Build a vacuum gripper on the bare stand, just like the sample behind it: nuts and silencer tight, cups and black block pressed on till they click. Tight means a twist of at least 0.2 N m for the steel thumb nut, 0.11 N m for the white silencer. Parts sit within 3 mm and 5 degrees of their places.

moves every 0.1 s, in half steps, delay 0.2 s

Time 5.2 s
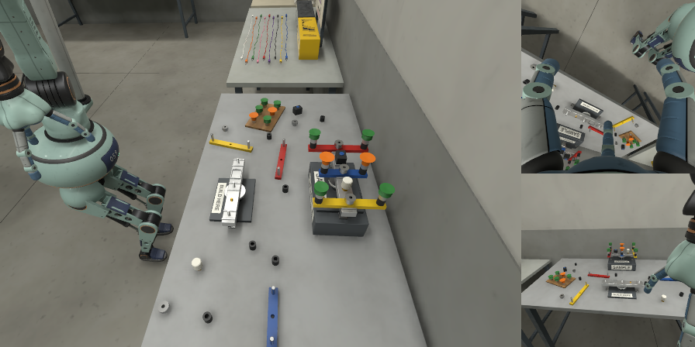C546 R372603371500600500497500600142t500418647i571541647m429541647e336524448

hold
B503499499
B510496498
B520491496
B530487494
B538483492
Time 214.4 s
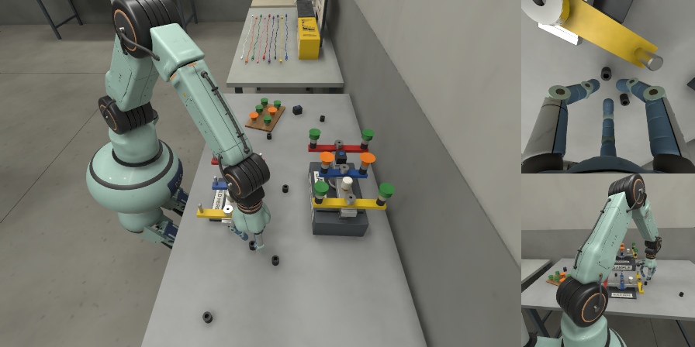C546 R489665345500600500599500486029t500477647i519511647m481512646e444544392

R500500500
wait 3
R496514505500514500500
R492530509500526500500
R494540508498524499500
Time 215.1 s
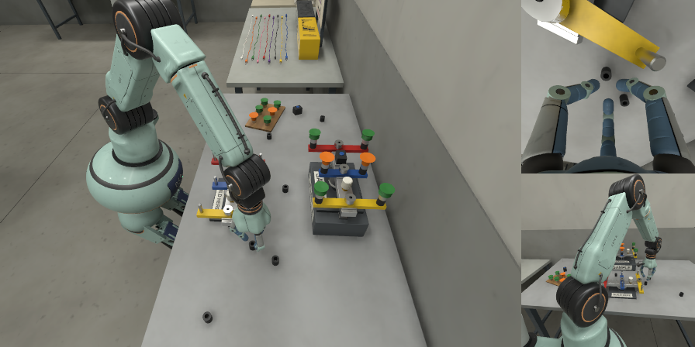C546 R489665345500600500599500485029t500477647i519511647m481512646e444544391

R495546506498516499500t500501499i499499499
R497540503500508500500t500505499i494497498m504497499
R499526502t500502500i498499500m501499500
R500514500t500503499i496498499m503498499
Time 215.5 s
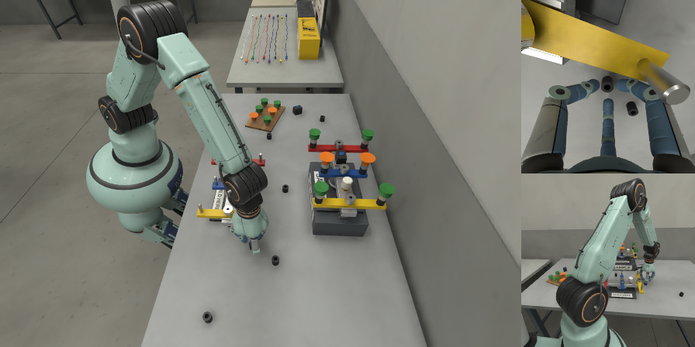C546 R487674347500600500595500470028t500478646i519511646m481512646e447548389

Rt500499501i502501501m499500501
hold
Rt500504501i497498501m503498501
Ri496498500
Rt500506500i495497500m505497500
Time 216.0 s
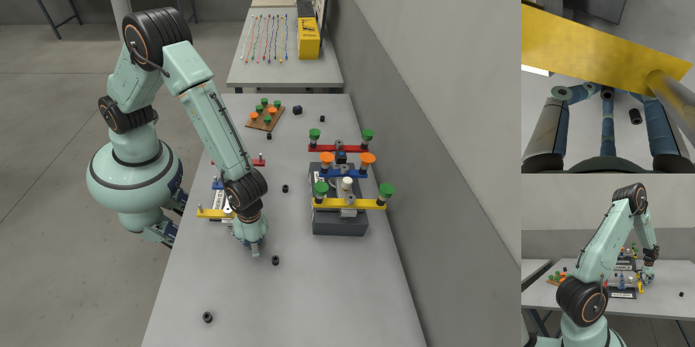C546 R487677347500600500595500469024t500480647i517510647m482510647e448549389

Rt500502500i499500500m503499500
Rt500504497i495497497m505497497
Rt500505497i493496496m506496496
hold
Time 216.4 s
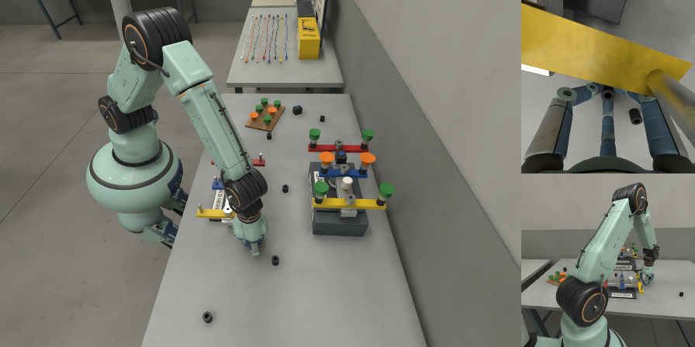C546 R487677347500600500595500469017t500484648i515509647m485509648e448549389

Ri495497497
hold
hold
R500476500
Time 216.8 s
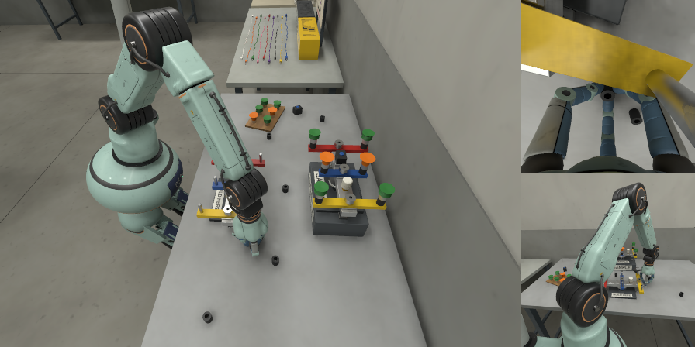C546 R487677347500600500595500469016t500484647i514508646m486508646e448549389

R499448502
R501416506500492500500
R502394510500478500500
R502392520500456500500
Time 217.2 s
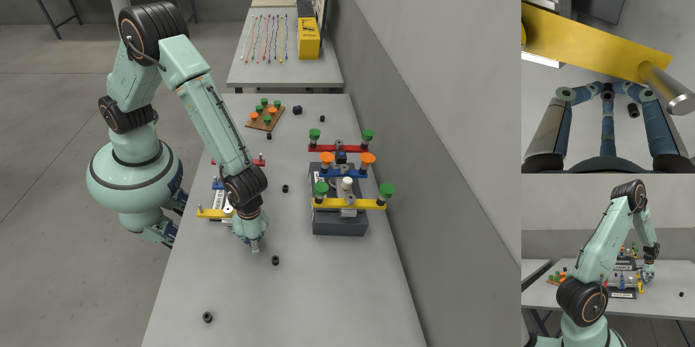C546 R487669347500600500595500470016t500484647i514508646m486508646e443543393

R504400529499434502500
R506426534500422503500
R508454535502420501500
R506476534502420501500
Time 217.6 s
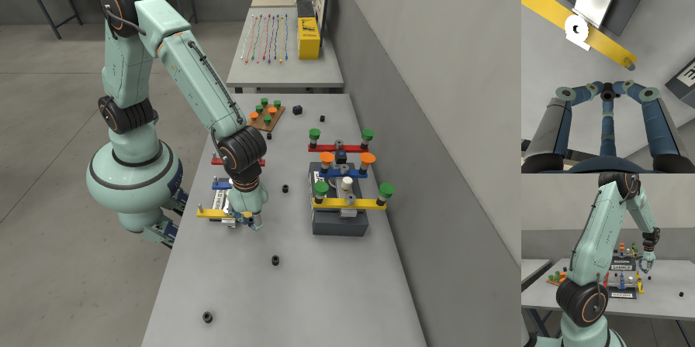C546 R488649351501600499600499502016t500484647i514508646m486508646e436535401

R504490532500424500500
R504504527500436500500
R505514522500448500500
R504520514500466500500
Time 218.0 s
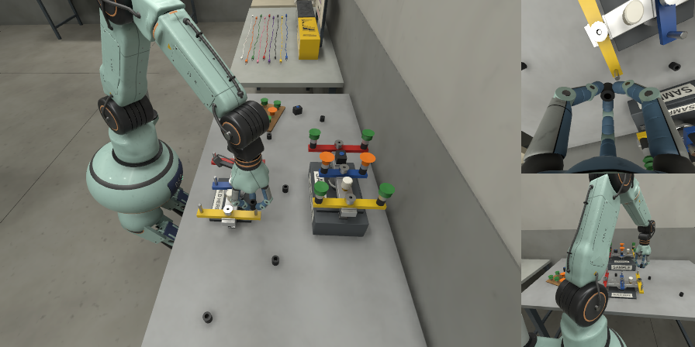C546 R489642358500600500581500558016t500484647i514508646m486508646e433532406

R502522507500482500500
R500514503t500505498i496496498m505497498
hold
R500500500500500500500
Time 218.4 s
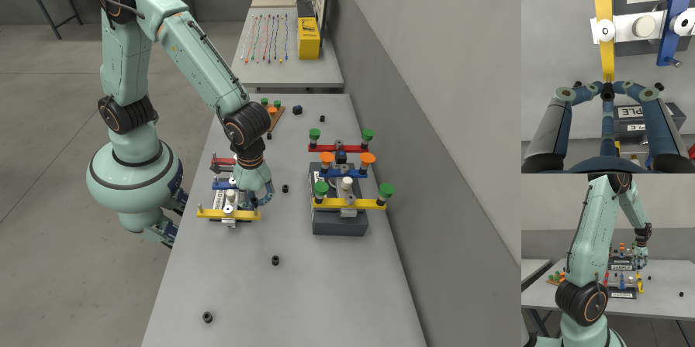C546 R490646362500600500561500579016t500484647i514508646m486508646e435533406

hold
R500500500
hold
hold
R500502500
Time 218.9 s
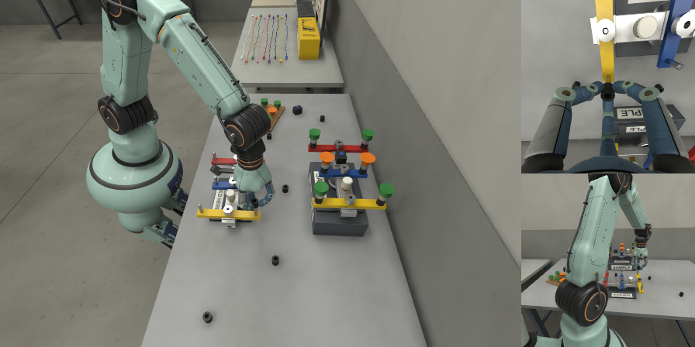C546 R490646362500600500561500579016t500484647i514508646m486508646e435533406

R500504500
R502506501
R502508501
R500510500
R500512500
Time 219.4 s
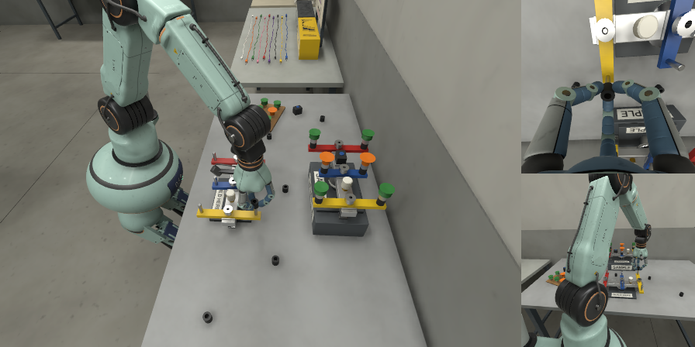C546 R490648362500600500561500579016t500484647i514508646m486508646e435533406

R500512500
R500510500
R500510500
R500510500
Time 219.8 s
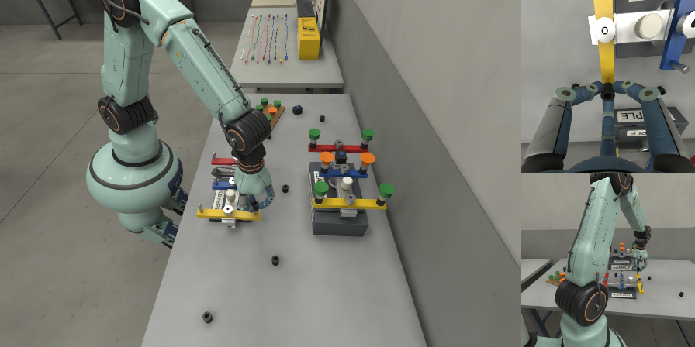C546 R490650362500600500561500579016t500484647i514508646m486508646e436534405

R500510500
R500510500
R500510500
R500510500
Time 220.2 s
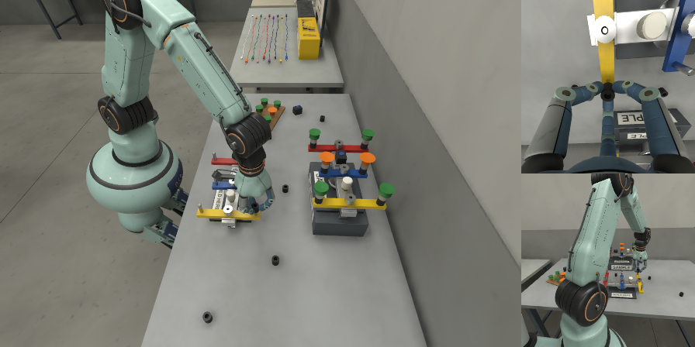C546 R490652362500600500561500579016t500484647i514508646m486508646e437535404

R500510500
R500510500
R500510500
R500510500
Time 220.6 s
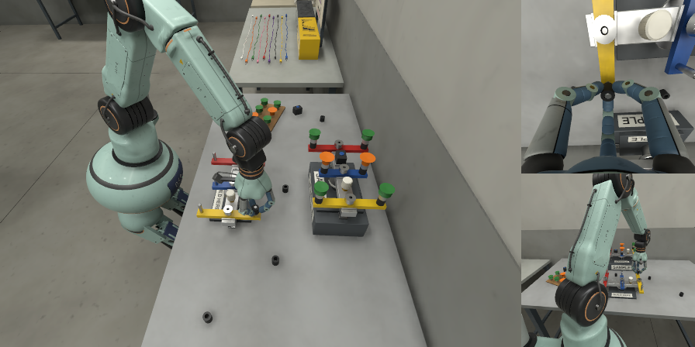C546 R490654362500600500561500579016t500484647i514508646m486508646e438535404

R500510500
R500510500
R500508500i495497498m505496497
hold
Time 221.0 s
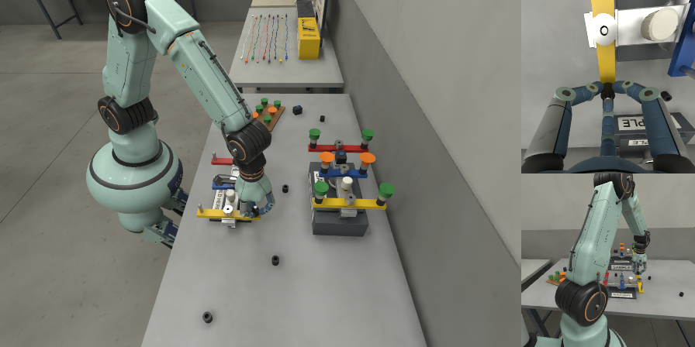C546 R490657362500600500561500579016t500484647i514508646m486508646e439536403

hold
hold
Rt500503499i497499499m503498499
Rt500499500i500499500m501500500
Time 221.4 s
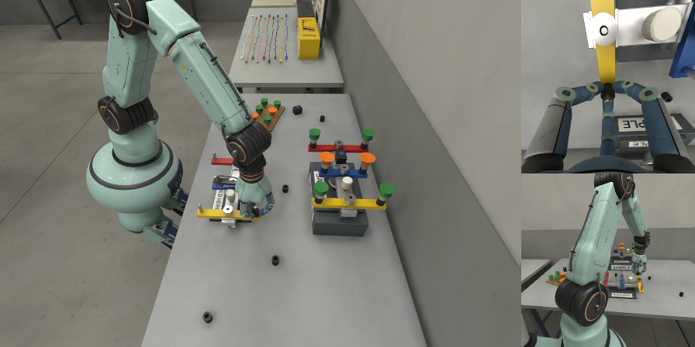C546 R490657362500600500561500579016t500484647i514508646m486508646e439536403

Rt500498500i502501500m498501500
R500496500t500496500i504502500m496502500
R500478500t500494500i505503500m495503500
R500458503t500496500
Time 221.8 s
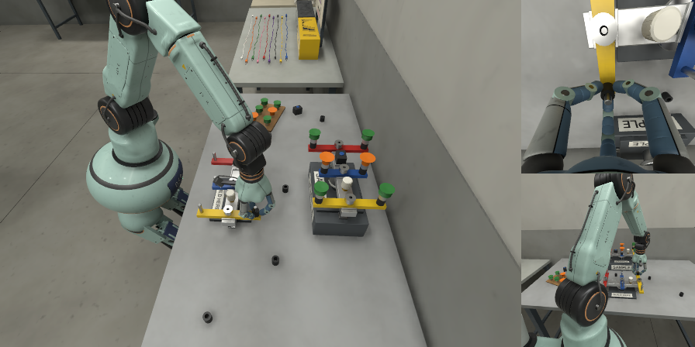C546 R490657362500600500561500579019t500482647i515508647m484509647e439536403

R508436515m498501500
R522430533
R539462563
R555502587
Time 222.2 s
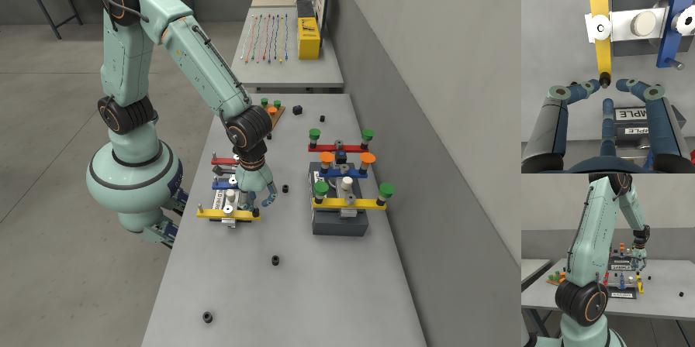C546 R493644365501600500561500579029t500478647i520511647m480511647e434532408

R563532596502500501500
R560546594
R554552586
R548556576
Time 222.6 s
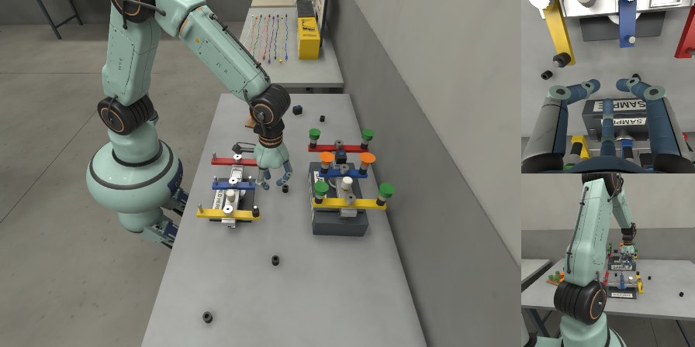C546 R504648383500600499561501579029t500478647i520511647m480511647e438533412

R537556559
R528554541
R515544523
R505530507
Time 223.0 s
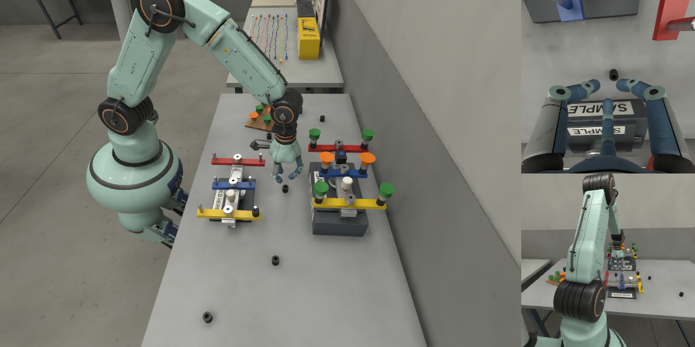C546 R514661399499600499561501579029t500478647i520511647m480511647e451541416

R500514500
hold
hold
hold
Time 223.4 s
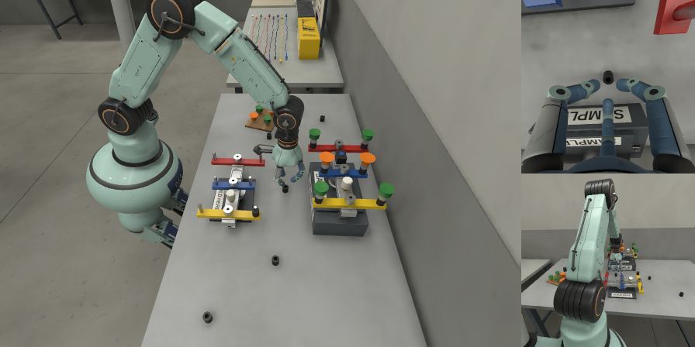C546 R515665400500600500561500579029t500478647i520511647m480511647e453543416

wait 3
R500520500
R500538500
R500544500
R500542500t500501500i499500500m501500500
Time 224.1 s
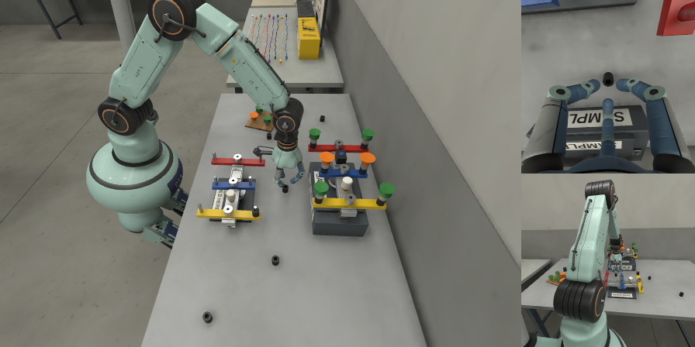C546 R515669400500600500561500579029t500478647i520511647m480511647e455545415

R500534500t500505498i494497498m505497498
R500524500t500501500i499500500m501500500
R500512500t500503499i496498499m504498499
Rt500499501i501501501m499500501
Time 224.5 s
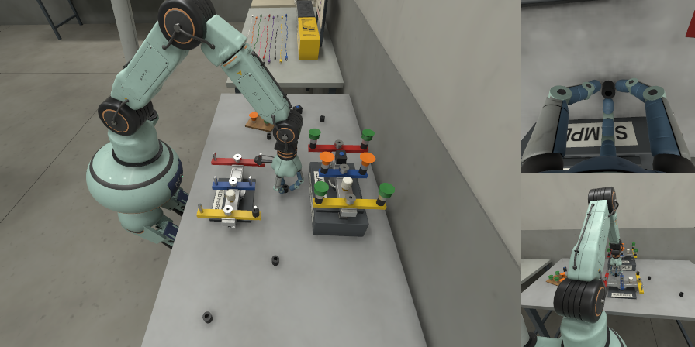C546 R515676400500600500561500579023t500480646i517510646m483510646e458548414

hold
Rt500504501i497498501m503498501
Rt500505500
Rt500506500i495497500m505498500
Rt500502499i498499499m501499499
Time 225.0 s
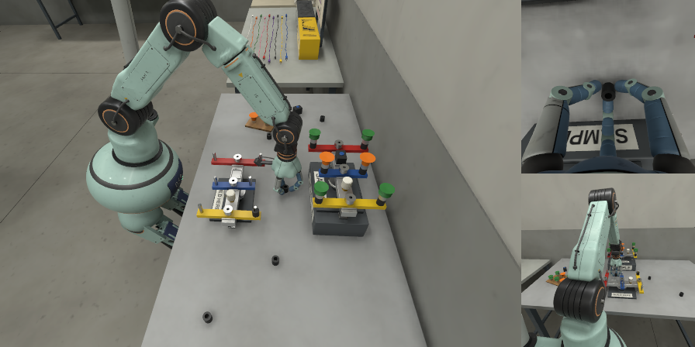C546 R514677400500600500561500579022t500481647i517510647m483509647e459549414

Rt500504498i494497497m505497497
Rt500505497i493496496m507496496
hold
Rt500504498
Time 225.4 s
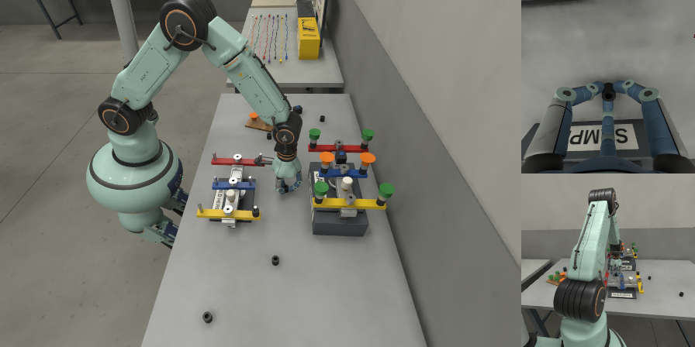C546 R515677400500600500561500579016t500484647i514508647m485508647e459549414

Rm506497497
hold
hold
R499472502
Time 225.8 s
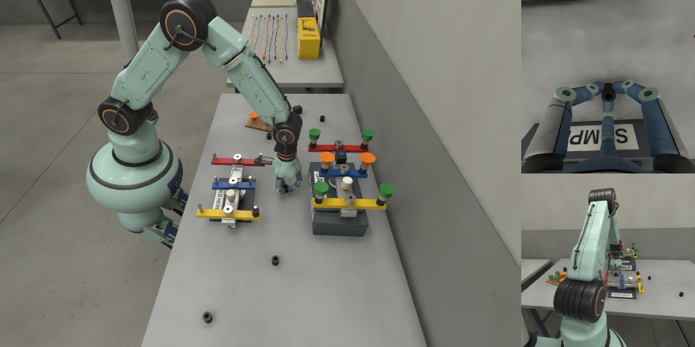C546 R515677400500600500561500579016t500485646i514508647m486508646e459549414

R496438505
R485408511
R472392521
R454394537
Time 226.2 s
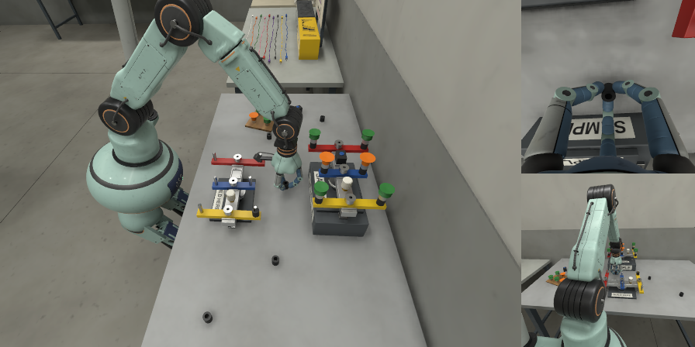C546 R514668400500600500561500579016t500485646i514508647m486508646e452542416

R439412551
R436444556
R438474550
R454496537
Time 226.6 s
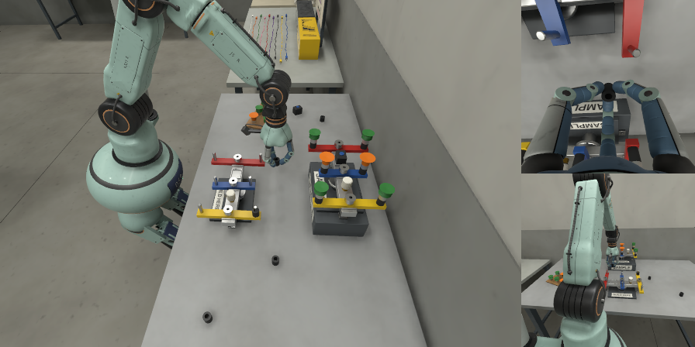C546 R503647409501600499561500579016t500485646i514508647m486508646e434529422

R472508524
R487508513
R496504505
hold
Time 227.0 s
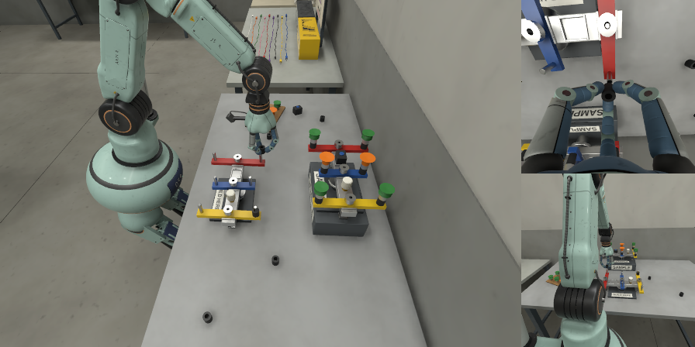C546 R495646416500600500561500579016t500485646i514508647m486508646e428527424

hold
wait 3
R498502499
R497504497
R497506497
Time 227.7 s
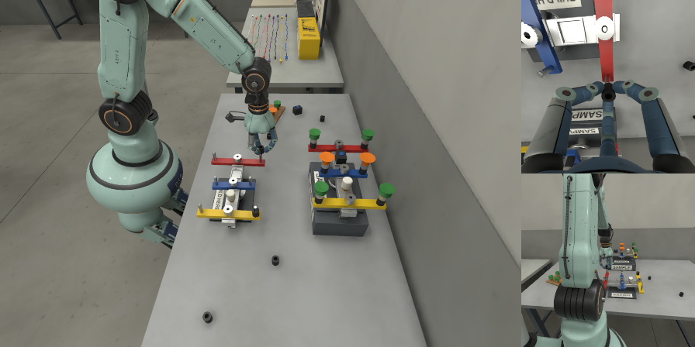C546 R494647417500600500561500579016t500485646i514508647m486508646e429527424

R498508499
R500510500
R500510500
R500510500
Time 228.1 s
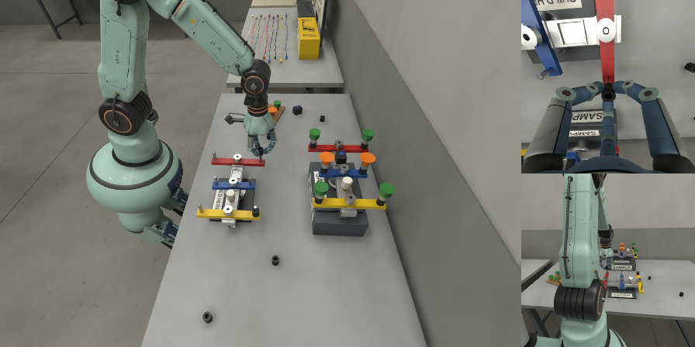C546 R494648416500600500561500579016t500485646i514508647m486508646e429527424

R500510500
R500510500
R500510500
R500510500
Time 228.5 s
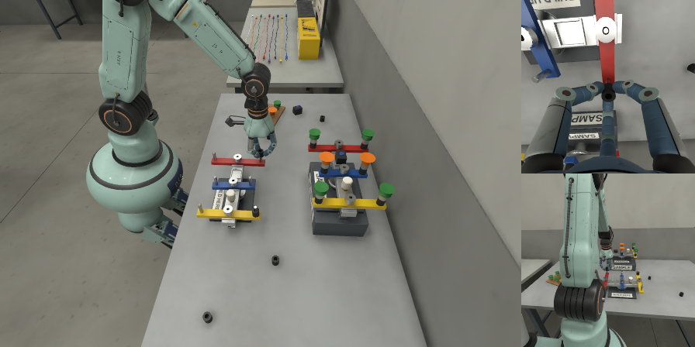C546 R494651416500600500561500579016t500485646i514508647m486508646e431528424

R500510500
R500510500
R500510500
R500510500
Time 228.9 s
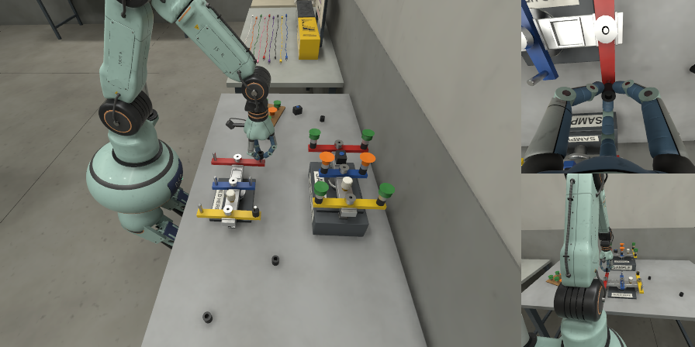C546 R494653416500600500561500579016t500485646i514508647m486508646e432529424

R500510500
R500510500
R500510500i494498497m505496497
R500510500
